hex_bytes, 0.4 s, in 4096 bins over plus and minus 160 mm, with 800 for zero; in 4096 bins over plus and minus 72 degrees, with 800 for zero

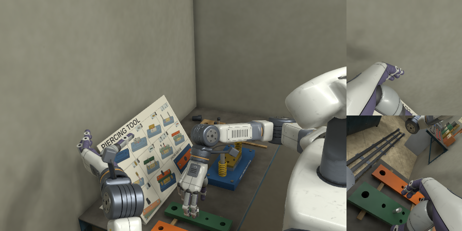R 31 744 847, 0 100 0, -48 0 -88, 67, tips 15 6 125, 24 88 126, 6 89 125, -10 40 66, -21 39 59. L -194 436 772, 21 -13 97, 98 -2 -22, 96, tips 15 12 123, 21 -106 124, 4 -106 125, -13 -107 122, -28 -104 102. Base. Camera 1632, -3 45 89, 100 6 0

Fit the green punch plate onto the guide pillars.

8007FAA108008008004C0800800800800800800800800800800800800800800800800800800800800800000800800800800800800800800800800800800800800800800800800
